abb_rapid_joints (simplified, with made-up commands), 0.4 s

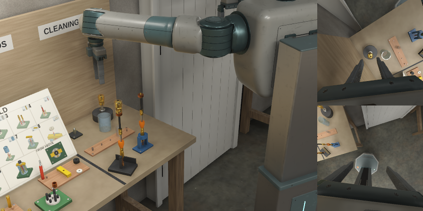R joints 102 18 -76 132 -70 95 -64, 362 -28 456, 0 0 -100, 0 -100 0, 128. L joints 91 45 -112 65 100 -71 -70, 712 456 209, 0 0 -100, -100 -4 0, 50. Torso joints 868. Base. Camera -1003 885 1032, 81 -34 -48, -40 -92 -2
T_ROB_R: MoveAbsJ [101.8,18.1,-76.2,132.2,-70.1,95.2,-63.6], v10, fine, tool0;
T_ROB_R: g_MoveTo 128.0;
T_ROB_L: MoveAbsJ [90.8,45.5,-111.8,65.2,99.8,-70.9,-69.8], v10, fine, tool0;
T_ROB_L: g_MoveTo 50.3;
Set_torso [867.9];
Set_base [0.0,0.0,0.0];

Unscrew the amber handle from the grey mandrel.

T_ROB_R: MoveAbsJ [101.9,18.1,-76.1,132.2,-69.9,95.2,-63.6], v10, fine, tool0;
T_ROB_L: MoveAbsJ [86.5,43.6,-113.3,61.8,100.2,-65.8,-69.6], v150, fine, tool0;
Set_torso [866.8];
Set_base [0.0,-0.1,0.0];
